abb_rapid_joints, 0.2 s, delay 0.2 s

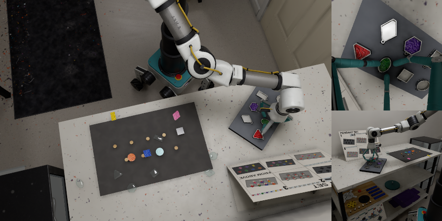R joints 49 11 -62 55 47 -80 -59, 652 -107 7, 0 0 -100, -12 99 0, 37, tips 0 -25 167, 21 13 168, -22 13 167. Torso joints 532. Base. Camera 544 -661 1242, -21 22 -95, 74 67 -1
MoveAbsJ [48.9,10.9,-62.0,55.1,47.2,-80.0,-59.2], vmax, fine, tool0;
g_MoveTo 36.7;
Set_thumb [0.0,-24.6,167.2];
Set_index [21.3,12.6,167.6];
Set_middle [-21.5,12.6,167.2];
Set_torso [532.2];
Set_base [0.0,0.0,0.0];

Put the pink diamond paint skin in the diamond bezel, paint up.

MoveAbsJ [43.5,20.7,-59.9,73.9,46.3,-85.9,-48.9], vmax, fine, tool0;
g_MoveTo 43.9;
Set_thumb [0.0,-28.7,167.2];
Set_index [24.2,14.5,167.6];
Set_middle [-24.4,14.5,167.2];
Set_torso [530.7];
Set_base [0.0,0.2,0.0];
